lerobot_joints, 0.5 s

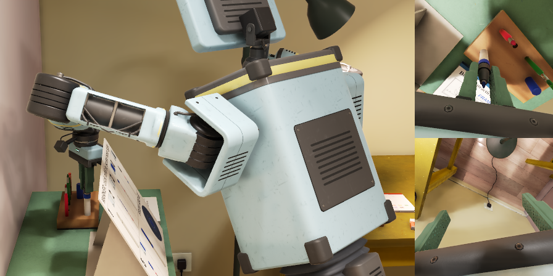R joints 113 74 -78 104 91 -99 30, 461 -441 175, -1 0 -100, 0 100 0, 110. L joints 141 44 -124 109 -79 69 137, 485 241 113, 0 0 -100, 98 -18 0, 18. Torso joints 406. Base. Camera -867 1301 762, 63 -72 -29, -75 -66 3
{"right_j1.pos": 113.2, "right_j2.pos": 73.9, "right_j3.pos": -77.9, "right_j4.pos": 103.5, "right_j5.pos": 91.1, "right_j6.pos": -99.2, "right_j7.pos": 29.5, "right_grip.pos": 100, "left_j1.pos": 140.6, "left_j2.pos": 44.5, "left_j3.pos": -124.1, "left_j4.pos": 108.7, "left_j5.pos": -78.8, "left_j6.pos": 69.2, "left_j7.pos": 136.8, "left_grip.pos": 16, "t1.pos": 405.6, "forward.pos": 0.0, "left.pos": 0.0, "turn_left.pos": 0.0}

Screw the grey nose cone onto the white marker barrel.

{"right_j1.pos": 113.3, "right_j2.pos": 73.9, "right_j3.pos": -77.9, "right_j4.pos": 103.4, "right_j5.pos": 91.2, "right_j6.pos": -99.3, "right_j7.pos": 29.5, "right_grip.pos": 100, "left_j1.pos": 138.6, "left_j2.pos": 45.1, "left_j3.pos": -122.3, "left_j4.pos": 108.6, "left_j5.pos": -80.3, "left_j6.pos": 69.9, "left_j7.pos": 85.9, "left_grip.pos": 0, "t1.pos": 405.0, "forward.pos": -0.1, "left.pos": 0.0, "turn_left.pos": 0.0}
